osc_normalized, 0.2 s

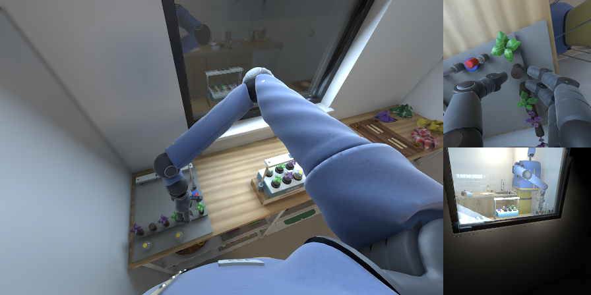R 452 83 103, 0 -1 -100, -96 27 0, 37, tips 0 -30 176, 15 29 178, -15 29 178. Base. Camera 135 -19 885, 66 -14 -74, -21 -98 0

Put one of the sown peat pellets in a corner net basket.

[0.008, 0.000, -0.068, 0.000, 0.000, 0.000, 0.52, 0.000, 0.000, 0.000, 0.000, 0.000, 0.000, 0.000, 0.000, 0.000, 0.000, 0.000, 0.000]
